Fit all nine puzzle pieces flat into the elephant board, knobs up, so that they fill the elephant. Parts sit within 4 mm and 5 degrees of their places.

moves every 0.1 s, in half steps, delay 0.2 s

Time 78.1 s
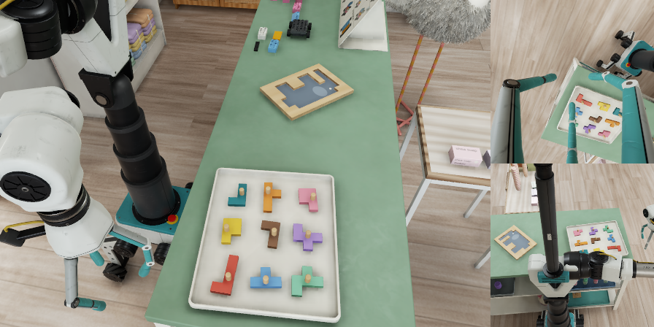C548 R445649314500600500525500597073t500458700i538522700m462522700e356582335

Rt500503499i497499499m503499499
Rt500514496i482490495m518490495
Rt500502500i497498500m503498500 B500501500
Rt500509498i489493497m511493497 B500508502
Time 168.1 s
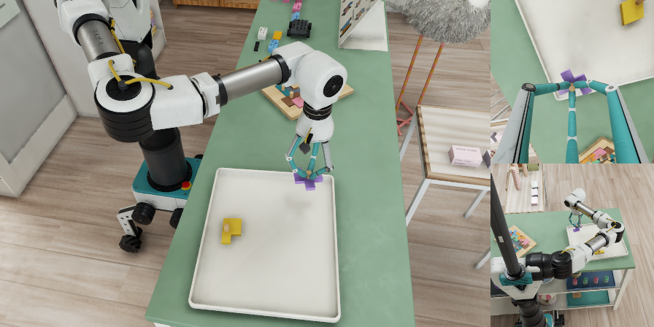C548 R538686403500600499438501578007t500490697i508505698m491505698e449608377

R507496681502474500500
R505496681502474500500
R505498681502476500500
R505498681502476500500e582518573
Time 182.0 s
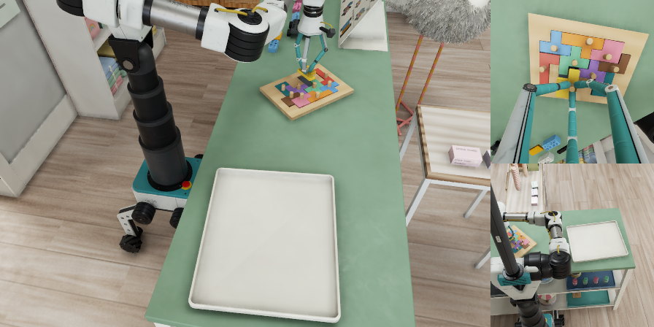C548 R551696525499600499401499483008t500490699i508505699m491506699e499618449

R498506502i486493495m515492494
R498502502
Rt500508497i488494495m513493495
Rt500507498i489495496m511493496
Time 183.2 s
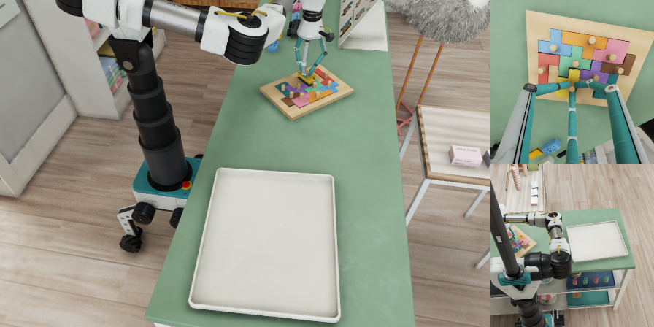C548 R551699525500600500401500484009t500489699i509506699m490506699e498620450

R498516504
R498516504t500507498i490495497m511494496
R498514502t500509497i489494495m513493495
R498510502i488494495
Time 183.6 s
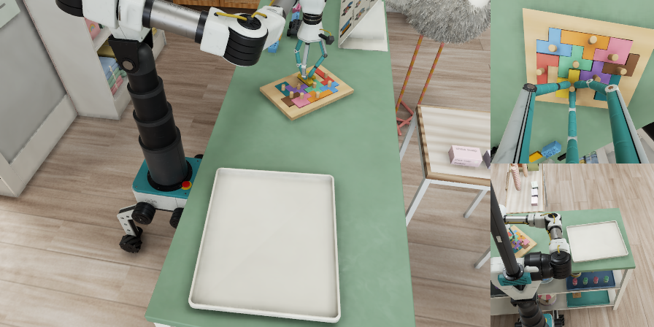C548 R551702525500600500401500484009t500489699i509506699m491506699e498621450

R498506502t500508497i489494495m512493495
Rt500507498i490495497m511494496
hold
Rt500508498i489494496m513493495
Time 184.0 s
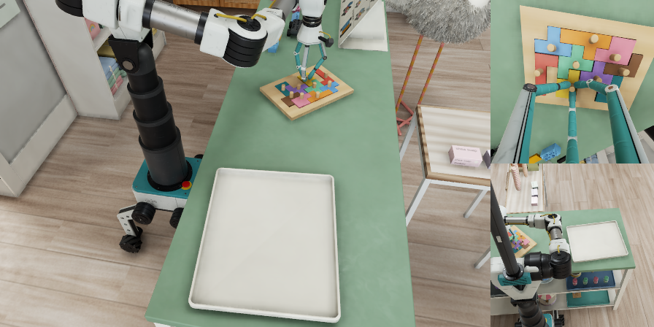C548 R551704525500600500401500484008t500490699i508505699m491506699e498622450

Rm512493496
Rt500506498i491495496m510494496
Rt500505498i493496497m508495497
Rt500503499i495498498m506497498
Rt500502500i497499499m503498499
Rt500501500i499500500m501500500
Rt500499500i501500500m499500500
Ri501501500m499501500
R498498502t500498500i502501500m498501500
Rt500497500i502501500m498501500
R498496502t500492500i507504500m493504500
R500494502t500488500i510506500m490505500
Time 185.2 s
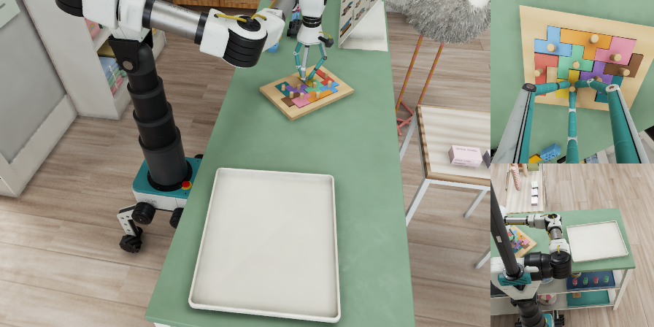C548 R551704525500600500401500484014t500487700i511507699m488507699e498622450

R500482502i509505500
R498466502
R494438500
R486406497i501500500
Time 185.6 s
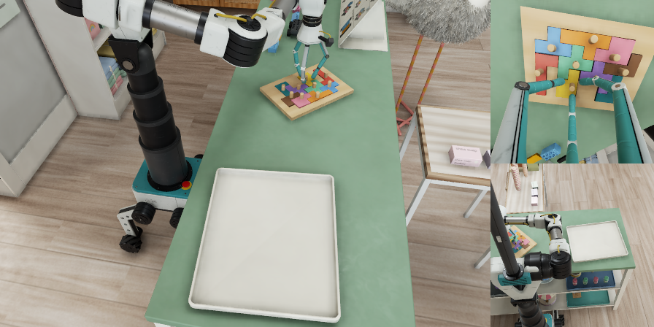C548 R551703525500600500401500484036t500475700i521512699m479512700e498622450

R471384490
R447372481e505442448
R424378469
R408390462
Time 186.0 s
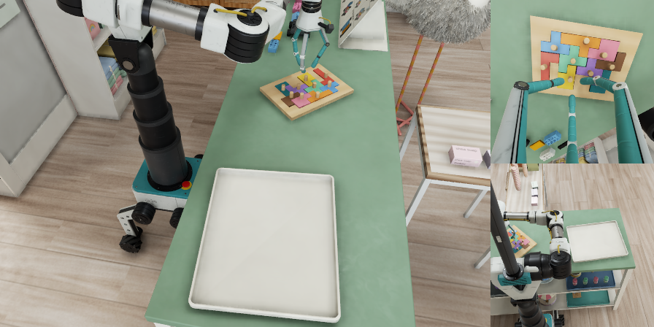C548 R549689524501600500401501484038t500475700i522513700m478512700e499617447

R406412462
R420432467
R441456478
R467476488
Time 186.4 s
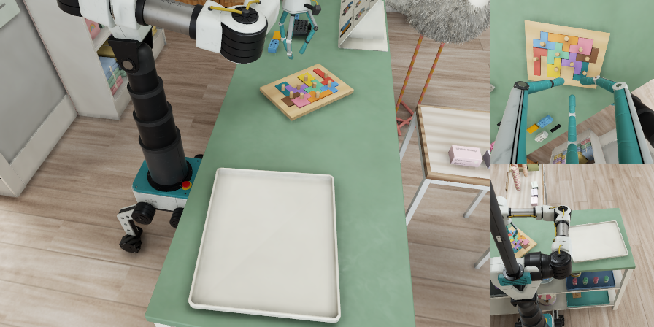C548 R536673519501600500401501484038t500475700i522513700m478512700e498609436

hold
hold
hold
hold
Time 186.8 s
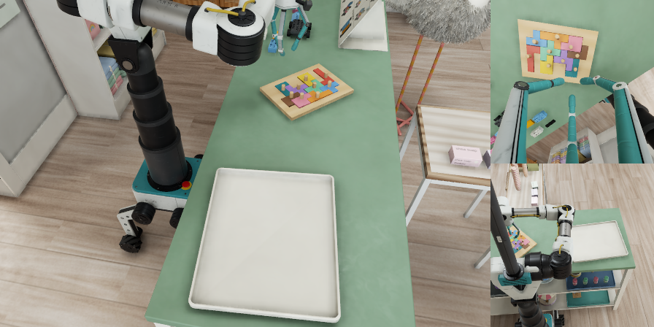C548 R530669516501600500401501484038t500475700i522513700m478512700e497608431

hold
hold
hold
hold
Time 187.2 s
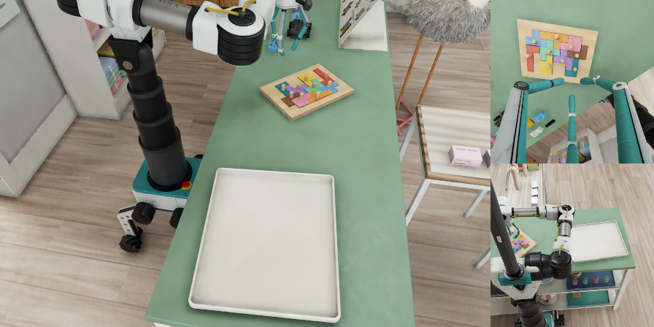C548 R530669516500600500401500484038t500475700i522513700m478512700e497608432

hold
hold
hold
hold
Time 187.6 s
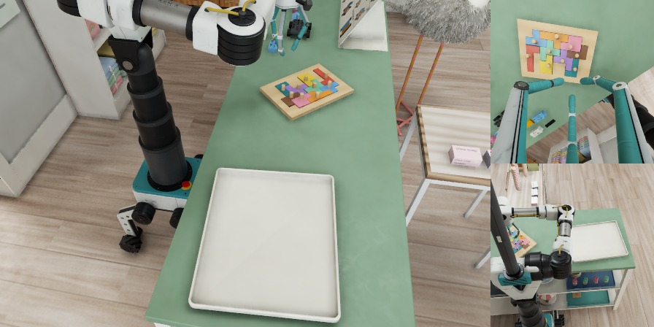C548 R530669516500600500401500484038t500475700i522513700m478512700e497608432

done
